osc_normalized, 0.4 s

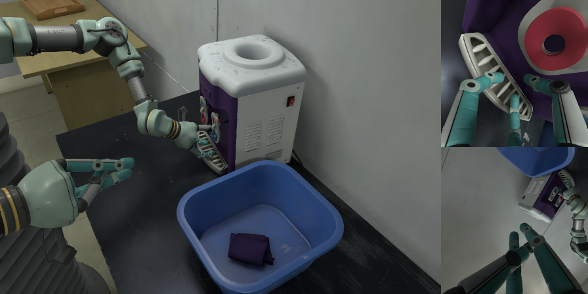R 544 -16 442, 54 80 -25, -83 56 0, 26, tips 0 34 130, 13 12 155, -10 5 154. L 543 511 64, 61 47 -63, 52 37 77, 42, tips 0 27 147, 26 -14 148, -26 -15 147. Camera 783 -359 833, -17 74 -66, 97 23 0

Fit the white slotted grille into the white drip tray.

[0.000, 0.000, 0.000, 0.000, 0.000, 0.000, 0.63, 0.000, 0.000, 0.000, 0.000, 0.000, 0.000, 0.000, 0.000, 0.000, 0.003, -0.010, -0.012, 0.000, 0.000, 0.000, 0.62, 0.000, 0.000, 0.000, 0.000, 0.000, 0.000, 0.000, 0.000, 0.000]
